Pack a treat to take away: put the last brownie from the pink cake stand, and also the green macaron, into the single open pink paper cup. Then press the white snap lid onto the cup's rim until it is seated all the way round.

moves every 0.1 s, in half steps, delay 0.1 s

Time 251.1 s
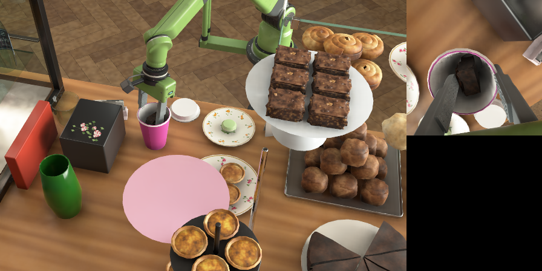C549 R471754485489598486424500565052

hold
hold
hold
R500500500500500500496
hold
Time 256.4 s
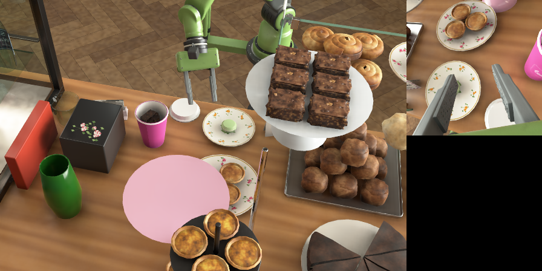C549 R508749494516570430402500478054

R571532518481468495500
R562528517483472494500
R551522515487478494497
R531514509492486497500
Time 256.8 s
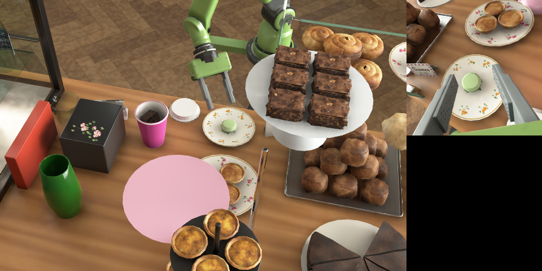C549 R522754497533559426409500459054

R515508505
hold
hold
R500500500
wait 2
R502506499
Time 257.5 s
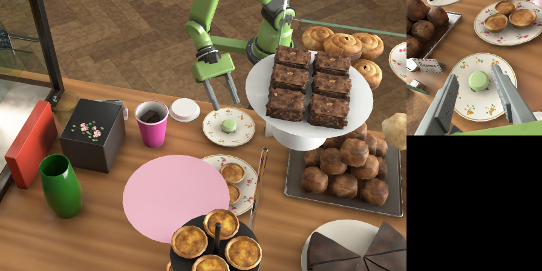C549 R524756498536557427410500456051

R503516497
R505532492500502500500
R506542487500506500500
R508548486500506500500
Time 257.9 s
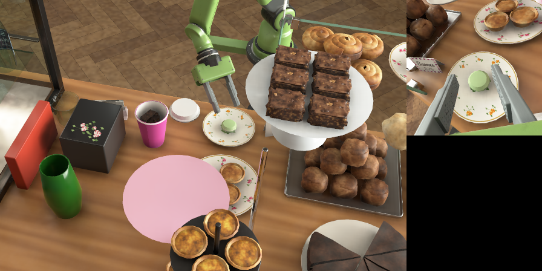C549 R525759497536557427410500456051

R510546486500504500500
R508538486500502500500
R508530486
R506522487
